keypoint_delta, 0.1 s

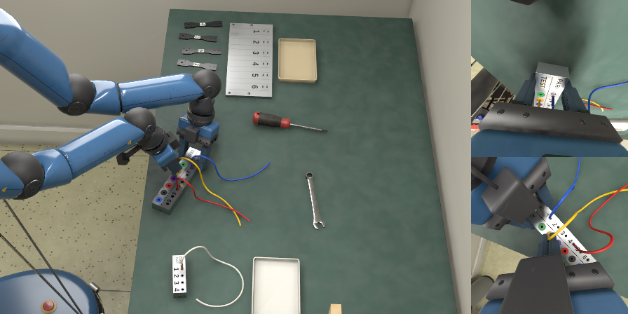R -124 1557 1219, 31 93 19, 51 0 -86, 4. L -82 1592 1264, -16 93 -33, 90 0 -44, 50. Camera 1610, 1 78 63, 100 -2 0

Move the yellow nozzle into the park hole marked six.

R502494501502501497497501504 L499508499491500505509500496
